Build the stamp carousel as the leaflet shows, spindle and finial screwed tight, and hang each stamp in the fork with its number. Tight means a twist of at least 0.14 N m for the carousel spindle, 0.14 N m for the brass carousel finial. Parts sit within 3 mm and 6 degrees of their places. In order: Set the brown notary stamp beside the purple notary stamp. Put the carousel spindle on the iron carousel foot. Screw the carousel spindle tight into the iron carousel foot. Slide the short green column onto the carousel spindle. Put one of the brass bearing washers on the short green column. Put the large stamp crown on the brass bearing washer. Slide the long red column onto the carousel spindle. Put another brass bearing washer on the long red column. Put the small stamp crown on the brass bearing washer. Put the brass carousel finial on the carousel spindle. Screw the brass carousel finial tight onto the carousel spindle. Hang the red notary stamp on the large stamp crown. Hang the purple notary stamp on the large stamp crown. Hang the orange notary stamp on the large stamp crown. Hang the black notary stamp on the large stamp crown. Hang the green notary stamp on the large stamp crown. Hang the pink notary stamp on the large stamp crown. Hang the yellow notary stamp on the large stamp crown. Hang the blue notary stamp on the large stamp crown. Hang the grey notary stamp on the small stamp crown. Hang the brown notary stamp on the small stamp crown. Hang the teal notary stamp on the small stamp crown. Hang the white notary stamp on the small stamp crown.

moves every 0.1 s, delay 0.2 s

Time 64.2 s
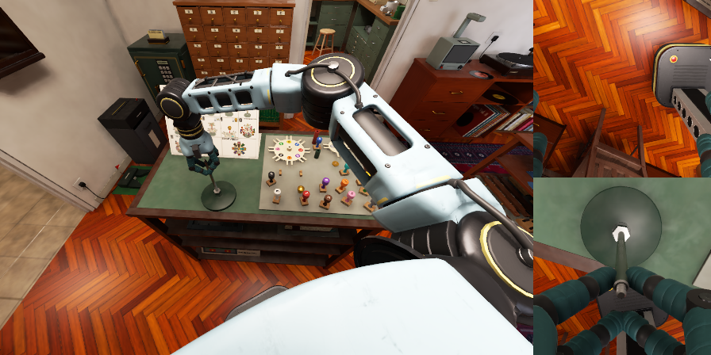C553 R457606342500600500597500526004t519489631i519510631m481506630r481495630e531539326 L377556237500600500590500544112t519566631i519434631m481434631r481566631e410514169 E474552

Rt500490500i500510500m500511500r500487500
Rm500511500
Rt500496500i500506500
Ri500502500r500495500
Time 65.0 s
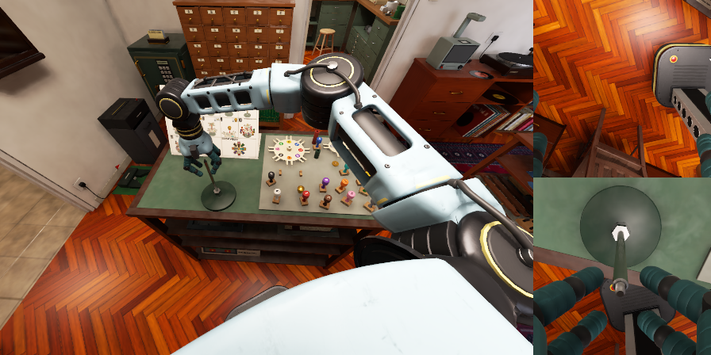C553 R457606342501600500598499522024t519480631i519520631m481520631r481480631e531539326 L377556237500600500590500544112t519566631i519434631m481434631r481566631e410514169 E474552

hold
R503500500500488500500
R505500501500474501500
R507500503500456501500
R509500504500444501500e508502503
R509500507500436500500
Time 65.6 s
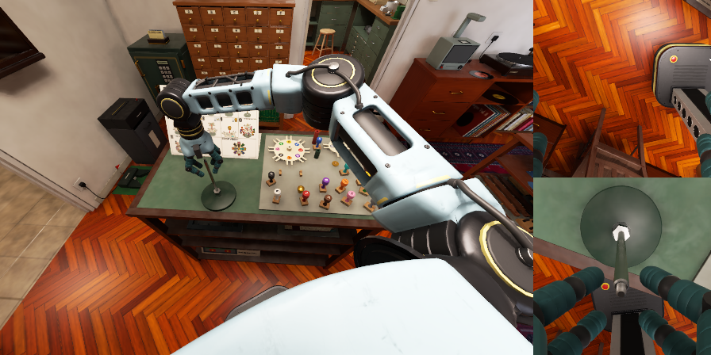C553 R458606342500600500592500539024t519480631i519520631m481520631r481480631e532539326 L377556237500600500590500544112t519566631i519434631m481434631r481566631e410514169 E474552

R508499508500433500500
R506499509500432500500
R504500510500432500500e500506501
R502500511500432500500e496506500
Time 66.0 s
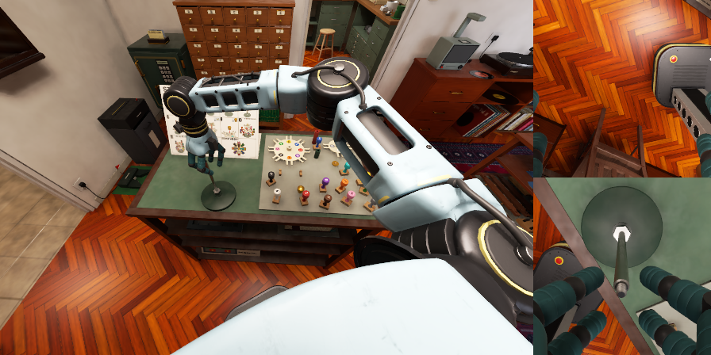C553 R460606345500600500541500591024t519480631i519520631m481520631r481480631e534541327 L377556237500600500590500544112t519566631i519434631m481434631r481566631e410514169 E474552

R500500510500431500500e493506499
R498500509500431500500e492506498
R496499508500431501500e491507498
R494499507500432501500e489507497
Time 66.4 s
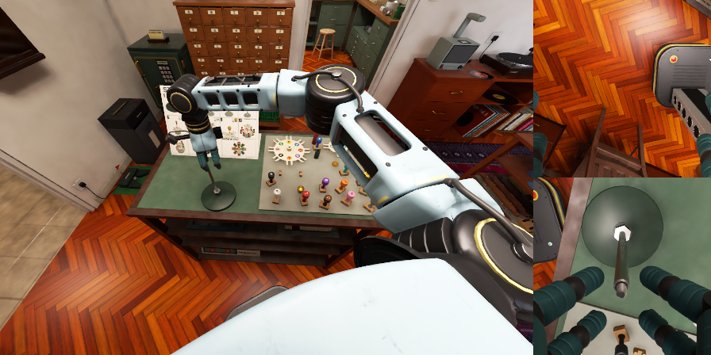C553 R460606348500600500462500593024t519480631i519520631m481520631r481480631e534543327 L377556237500600500590500544112t519566631i519434631m481434631r481566631e409514169 E474552

R492500505500432500500e487507495
R491500504501432500500e486505494
R490499501501432501500e485504495
R491499499500432501500e486504495
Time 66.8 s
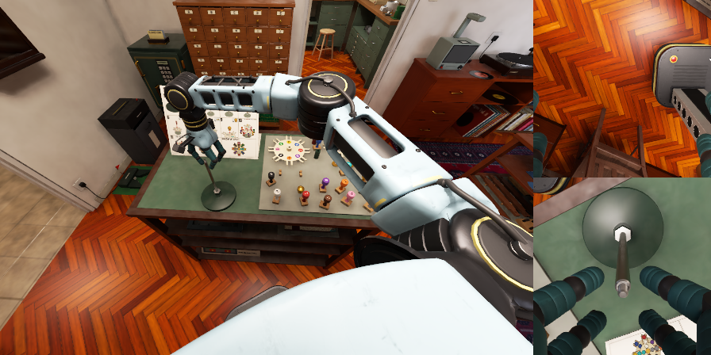C553 R457606351500600499407500537024t519480631i519520631m481520631r481480631e531546326 L377557237500600500590500544112t519566631i519434631m481434631r481566631e410514169 E474552

R491499497500431500500e486504494
R492500495500431500500e489504494
R493500493501431500500e491502495
R494499492501432501500e495501497
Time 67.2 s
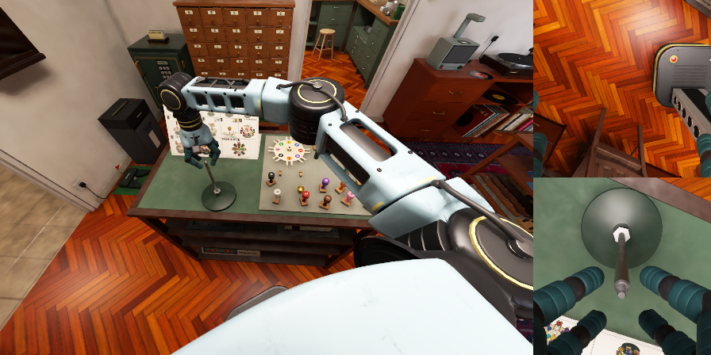C553 R454606351500600499409500458024t519480631i519520631m481520631r481480631e526547325 L377557237500600500590500544112t519566631i519434631m481434631r481566631e410514169 E474552

R496499490500432501500e497500498
R498498489500432500500
R500500488500432500500
R502500489500432500500
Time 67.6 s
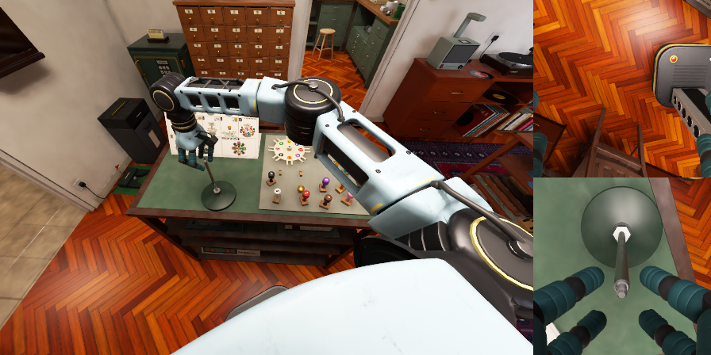C553 R452606348500600500468500405024t519480631i519520631m481520631r481480631e524546323 L377556237500600500590500544112t519566631i519434631m481434631r481566631e410514169 E474552

R504500490500433500500
R505499491500442500500e506499502
R506499493500454500500t500505500i500495500m500494500r500504500
R505499495500471500500
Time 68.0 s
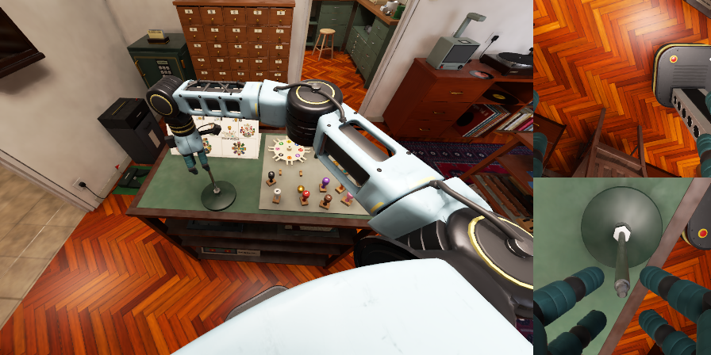C553 R452606345500600500546500411024t519480631i519520631m481520631r481480631e525547324 L377556237500600500590500544112t519566631i519434631m481434631r481566631e410514169 E474552

Ri500495500m500494500r500504500
Rt500505500i500495500m500494500r500504500
Rt500505500i500495500m500494500r500504500
Ri500495500m500494500r500504500
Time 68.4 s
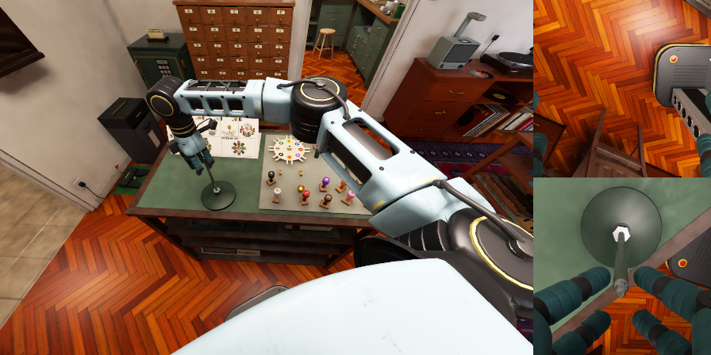C553 R453605343501600500572500431015t519485631i519516631m481515631r481484631e527546325 L377555237500600500590500544112t519566631i519434631m481434631r481566631e410514169 E474552

Ri500495500m500494499r500504500
Rt500499500i500497500m500494500r500504500
Ri500500499m500495500r500504500
Ri500500499r500504500
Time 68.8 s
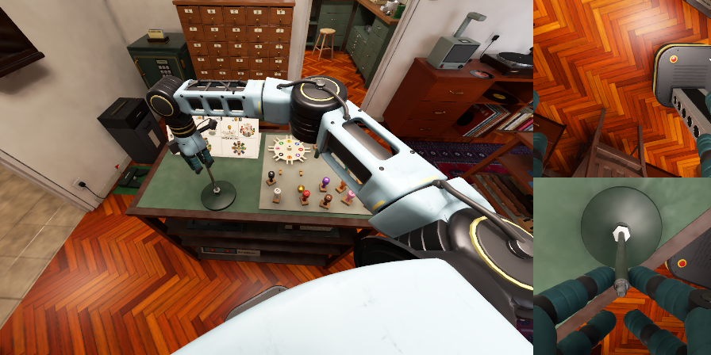C553 R453605343501600500572500431007t519488631i519511632m481508631r481488631e527546325 L377555237500600500590500544112t519566631i519434631m481434631r481566631e410514169 E474552

Rr500504501
Rr500505500
Rt500501500i500499500m500497499r500502500
Rt500509497i500487495m500486493r500512494
Rt500516493i500476488m500475485r500523486
Rt500520489i500470482m500469478r500529480
R501499500500502500500
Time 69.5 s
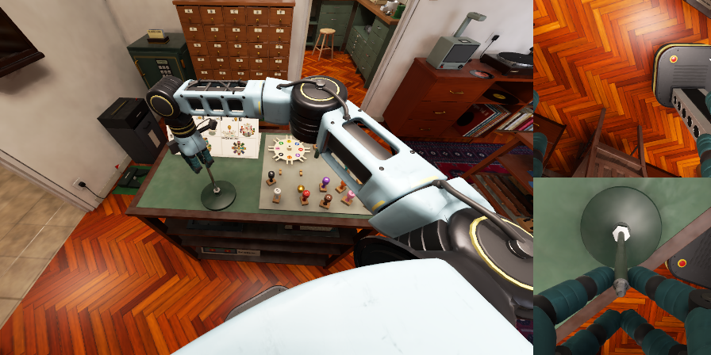C553 R453605343501600500572500431005t519489631i519510631m481504631r481493631e527546325 L377555237500600500590500544112t519566631i519434631m481434631r481566631e410514169 E474552

R500499501500512500500t500520490i500471482m500469479r500529481
R499499503500526500500t500519490
R498499506500543500500
R498499508500556500500t500516492i500474485m500473482r500526484e493500496
R500499510501564500500t500518491i500472483m500471480r500527482e492499497
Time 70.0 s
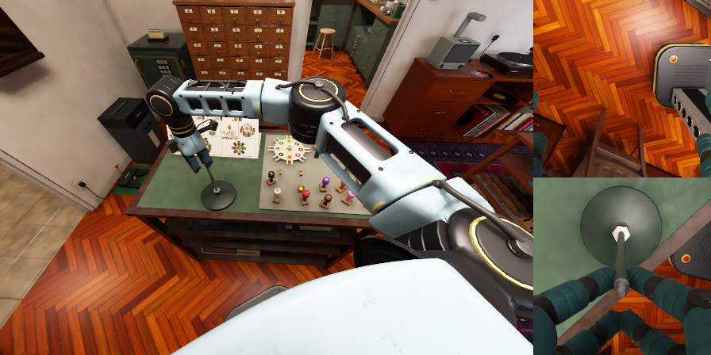C553 R452605343501600500563499423003t518490630i519509630m481503631r481494631e526547324 L377555237500600500590500544112t519566631i519434631m481434631r481566631e410514169 E474552

R501499510501567500500i500471482m500470479r500529481e494498497
R504499510501568500500e498497498
R506499510500568500500
R508499509500568500500
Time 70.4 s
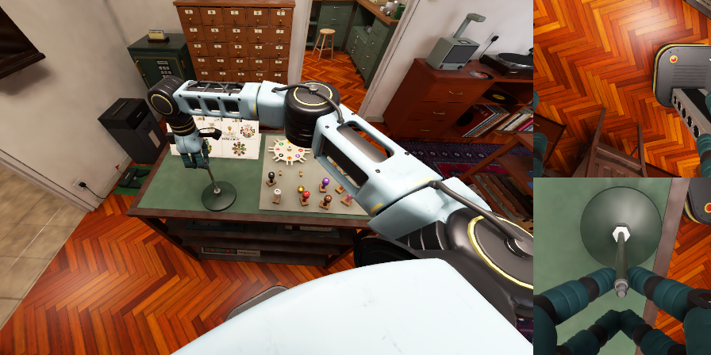C553 R451606347501600500498500400003t518490630i519509630m481503631r481494631e524548324 L377557237500600500590500544112t519566631i519434631m481434631r481566631e410514169 E474552

R509499508500569500500
R511499506501569500500e506497503
R512499504501568500500e507496504
R513499501500568500500e511494504
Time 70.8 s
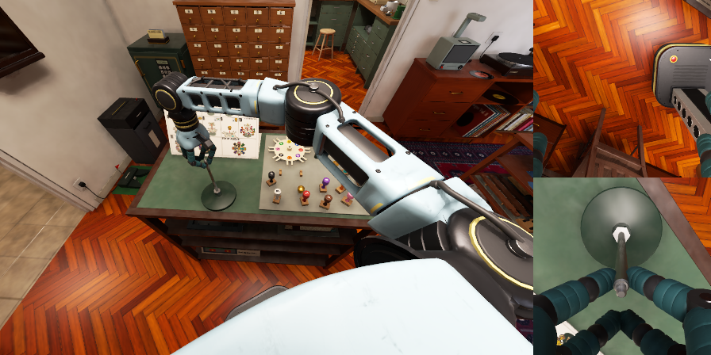C553 R453606350500600499426500432003t518490630i519510630m481503631r481494631e525547324 L377556237500600500590500544112t519566631i519434631m481434631r481566631e410514169 E474552

R513499499500568500500
R513499497500568500500
R512499495500569500500
R511499493500569500500e510494503
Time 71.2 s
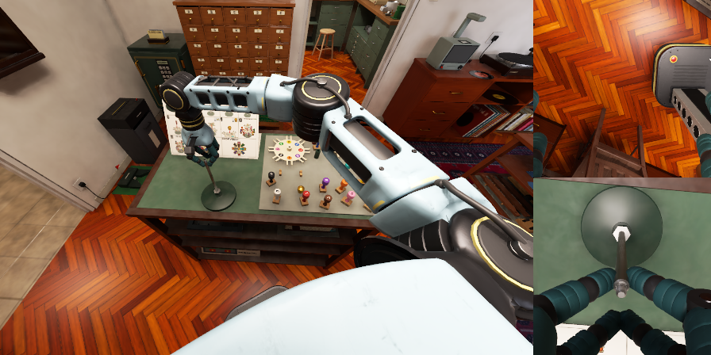C553 R456606351500600500400500506003t518490630i519510630m481503631r481494631e529545325 L377556237500600500590500544112t519566631i519434631m481434631r481566631e410514169 E474552

R510499491500568500500i499470481
R508499490500568500500
R506499489499568500500
R503499488499569501500e503495501
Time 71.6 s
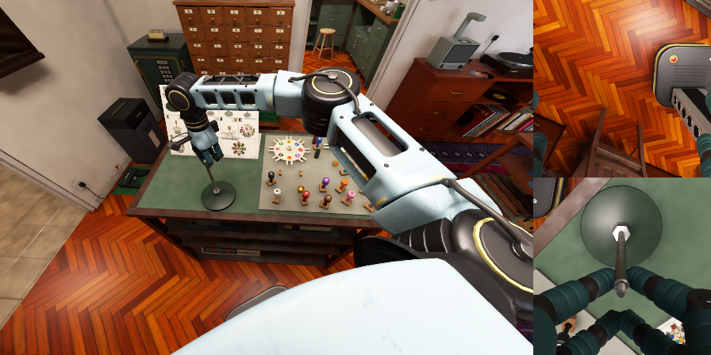C553 R459606349500600501436500577003t518490630i519510630m481503631r481494631e533544327 L377556237500600500590500544112t519566631i519434631m481434631r481566631e410514169 E474552

R501499488500569501500e502492499
R499499488500569500500e498492498
R497499489500568500500e495496498
R495499491500568500500e493496497
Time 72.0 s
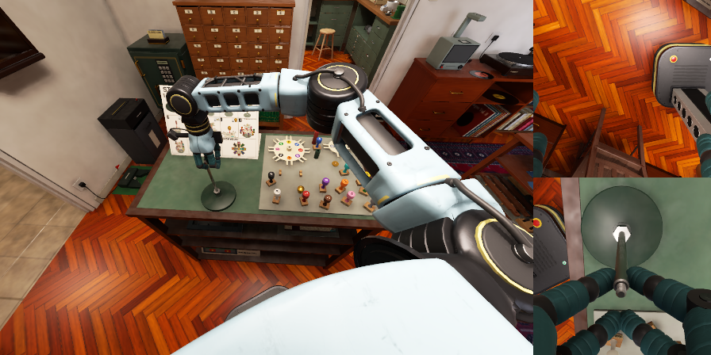C553 R460606346500600500502500600003t518490630i519509630m481503631r481494631e535542327 L377556237500600500590500544112t519566631i519434631m481434631r481566631e409514169 E474552

R494499492500566500500e492496496
R494499494500558500500e491497496
R495499496500547500500t501514494i499477487m500476485r500523487e492497496
R497499498500530500500t500505498i500492496m500491496r500508496
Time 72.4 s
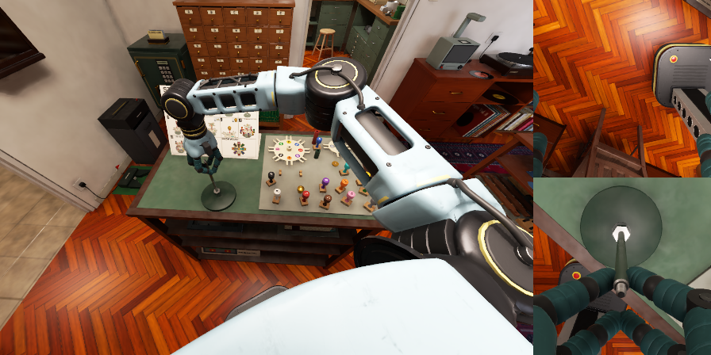C553 R459606343500600500580499561003t518490630i519509630m481503631r481494631e533540326 L377556237500600500590500544112t519566631i519434631m481434631r481566631e409514169 E474552

Rt500499500i500501500m500501500r500499500
Rt500497500i500503500m500503500r500497500
Rt500495500i500505500m500505500r500496500
Rt500489500i500510500m500515500r500489500
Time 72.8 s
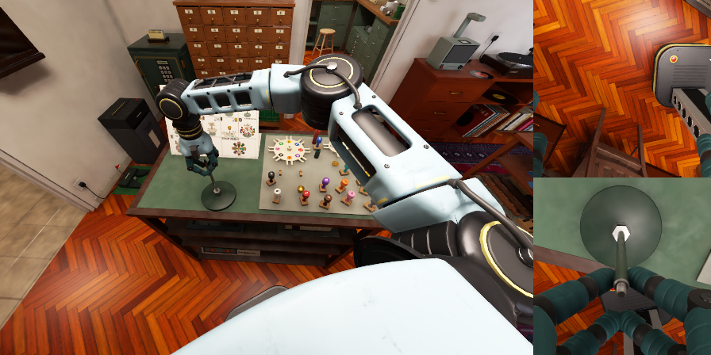C553 R457606342501600500598499522006t518489630i519511631m481504631r481492631e531539326 L377556237500600500590500544112t519566631i519434631m481434631r481566631e410514169 E474552

Rm500514500
Rt501496500i500505500
hold
hold
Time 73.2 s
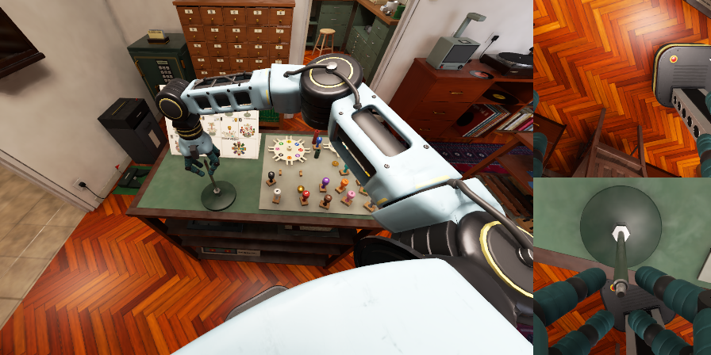C553 R457606342501600500598499521023t518479631i519518631m481515632r481484631e531539325 L377556237500600500590500544112t519566631i519434631m481434631r481566631e410514169 E474552

hold
hold
R503500500500488501500
R505499500500474501500
R508499502500456501500
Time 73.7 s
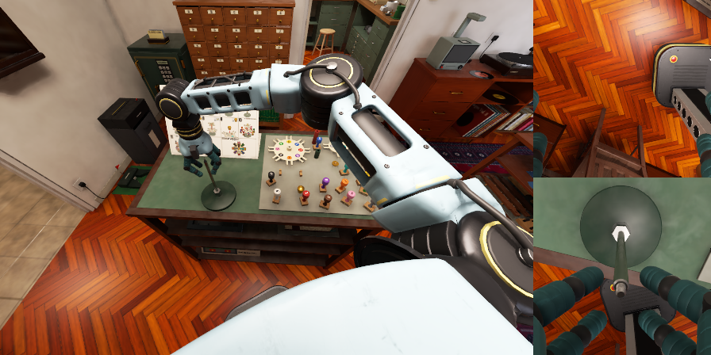C553 R457606342501600500598499521024t519480631i519520631m481520632r481480631e531539326 L377556237500600500590500544112t519566631i519434631m481434631r481566631e410514169 E474552

R509499504500443501500e508502503
R510500507500436500500
R508500508500433500500
R506500509500432500500
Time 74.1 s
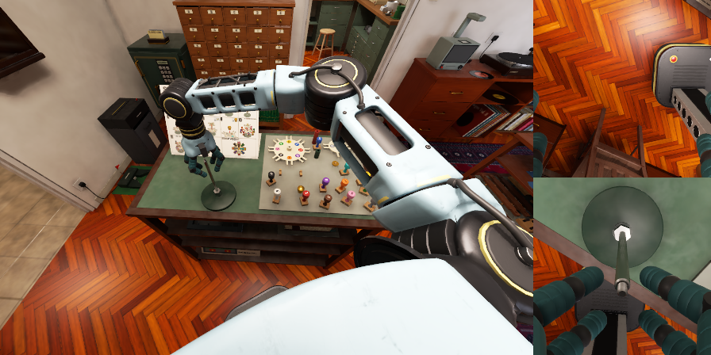C553 R459606343500600500580500560024t519480631i519520631m481520632r481480631e533540327 L377556237500600500590500544112t519566631i519434631m481434631r481566631e410514169 E474552

R504500510500431500500e499507501
R502499511500431500500e497504499
R500499510500432500500e493506499
R498499509500432500500e491506498
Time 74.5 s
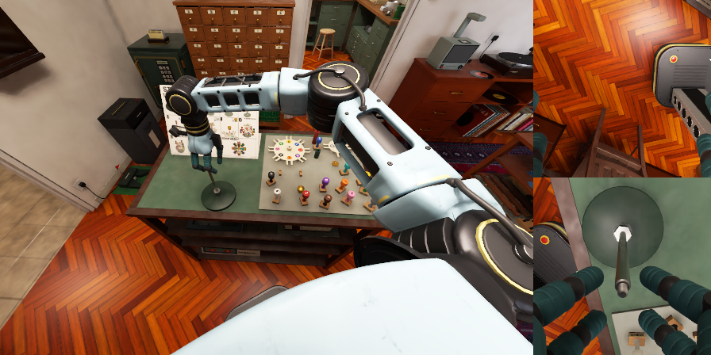C553 R460606346500600500512500599024t519480631i519520631m481520632r481480631e535542327 L377556237500600500590500544112t519566631i519434631m481434631r481566631e410514169 E474552

R496500508500432501500e489506498
R494500507500431501500e488507497
R492500506500431501500e488505495
R491499504501432500500
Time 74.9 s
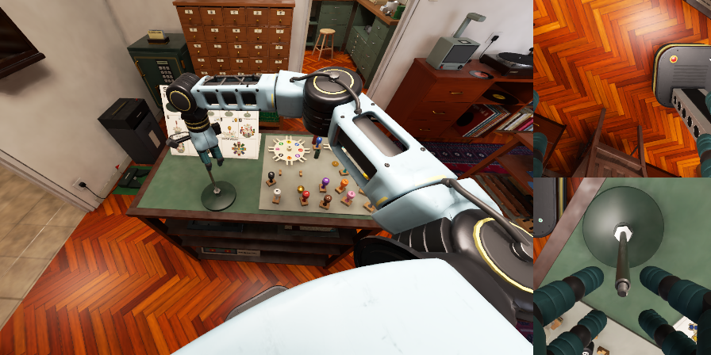C553 R459606349500600499436501577024t519480631i519520631m481520632r481480631e533544327 L377556237500600500590500544112t519566631i519434631m481434631r481566631e410514169 E474552

R491500502501432500500
R491499499500432500500
R491500497500432500500
R491499495500431501500e488503495
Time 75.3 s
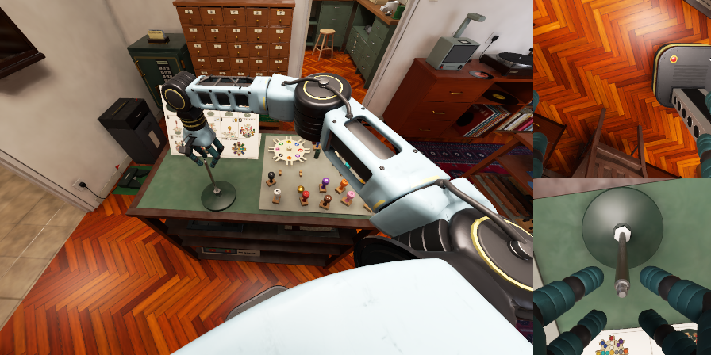C553 R456606351500600499400500507024t519480631i519520631m481520632r481480631e528546325 L377556237500600500590500544112t519566631i519434631m481434631r481566631e410514169 E474552

R493500493500431501500e491501496
R494499491500431500500e494500496
R496499490501432500500e496500498 Le499501501
R498499489501432500500e500499499
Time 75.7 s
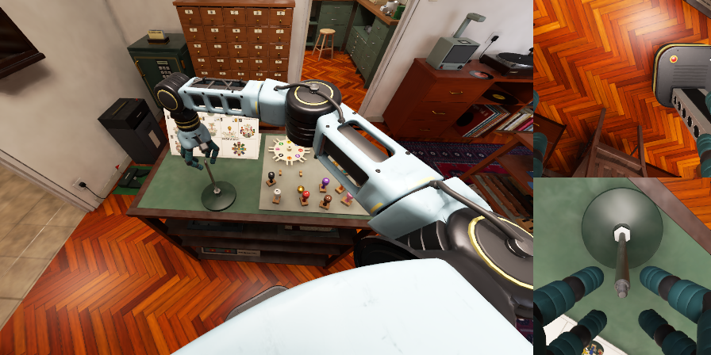C553 R453606350501600499426500432024t519480631i519520631m481520632r481480631e525548324 L377557237500600500590500544112t519566631i519434631m481434631r481566631e410514169 E474552

R500500489500432501500e502501501
R502499489500432500500e503502502
R504499489500433500500e505502503
R506500490500442500500e507499503
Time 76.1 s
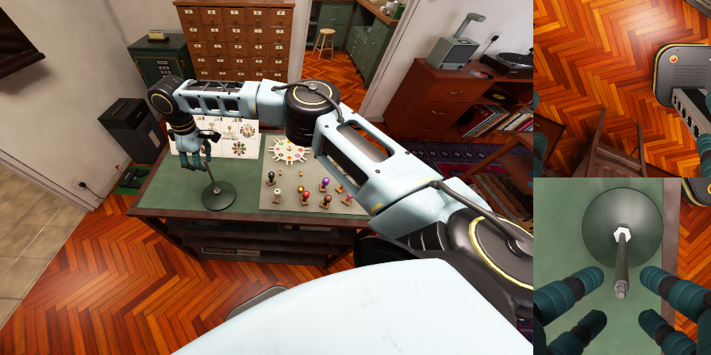C553 R451606347501600500498500400024t519480631i519520631m481520632r481480631e524547324 L377556237500600500590500544112t519566631i519434631m481434631r481566631e410514169 E474552

R506500492500454500500t500504500i500496500m500494499r500506499
R505499496500471500500
Ri500496501m500494500r500506500
Rt500504500i500496500m500495500r500505500
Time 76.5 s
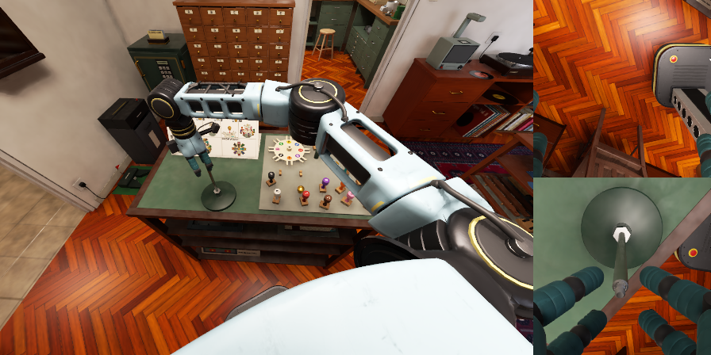C553 R452606343500600501563500423023t519480631i519520631m481520631r481481631e527547325 L377556237500600500590500544112t519566631i519434631m481434631r481566631e410514169 E474552

R501500499i500495500m500495500r500504500
Rt500504501i500494500m500495500r500505500
Rt500504501i500495500m500495500r500505500
Rt500504500i500495500m500495500r500505500
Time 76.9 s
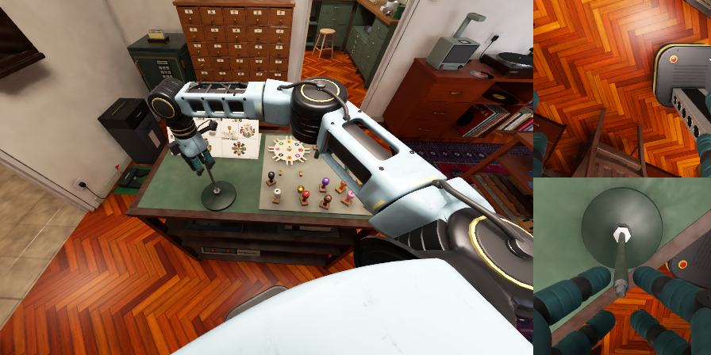C553 R453606343500600501573500431013t519485631i519515631m481513631r481487631e527547325 L377556237500600500590500544112t519566631i519434631m481434631r481566631e410514169 E474552

Rt500501500i500499500m500495500r500505500
Rt500502499i500498499m500499499r500501499
Rt500509496i500486494m500489494r500511494
Rt500517492i500475487m500478487r500521487
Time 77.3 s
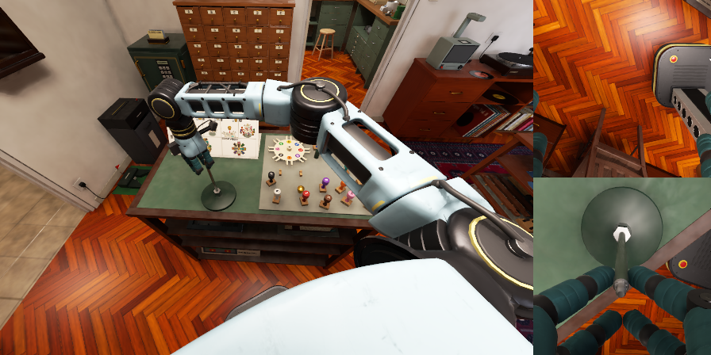C553 R453606343500600501573500431008t519488632i519511632m481507631r481493631e527547325 L377556237500600500590500544112t519566631i519434631m481434631r481566631e410514169 E474552

R501499500500502500500t500522488i500469480m500472481r500528481
R500499501500512500500t500521489i500470481m500473482r500527482
R499499503500526500500r500526483
R498499505500543500500t500520490
R498499508500556500500
